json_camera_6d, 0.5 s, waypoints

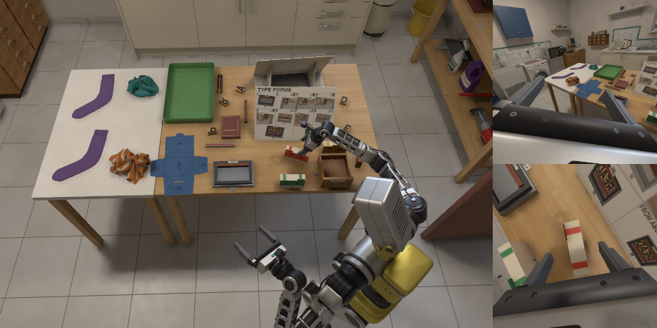R 276 -86 1853, -44 34 83, 32 -81 50, 86. L 12 252 1259, -68 -58 45, 71 -36 61, 110. Base. Camera 1651, 0 -53 -85
{"right": {"position": [0.276, -0.086, 1.853], "rotation": [-0.841, -0.482, -0.246, 0.318, -0.807, 0.498], "gripper": 0.086}, "left": {"position": [0.012, 0.252, 1.259], "rotation": [0.195, -0.728, -0.657, 0.709, -0.358, 0.607], "gripper": 0.110}, "base": [0.000, 0.000, 0.000]}

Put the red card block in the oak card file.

{"right": {"position": [0.267, -0.066, 1.894], "rotation": [-0.839, -0.487, -0.243, 0.325, -0.807, 0.494], "gripper": 0.050}, "left": {"position": [0.012, 0.252, 1.259], "rotation": [0.195, -0.728, -0.657, 0.709, -0.358, 0.607], "gripper": 0.110}, "base": [0.000, 0.000, 0.000]}
